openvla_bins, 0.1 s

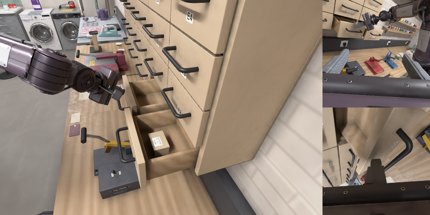R -148 -58 653, 31 10 95, -39 92 3, 0. L -621 -195 658, 89 35 -30, -40 29 -87, 110. Camera 454, 2 -78 -63

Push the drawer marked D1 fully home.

131 128 128 130 131 127 0 128 128 128 128 128 128 255
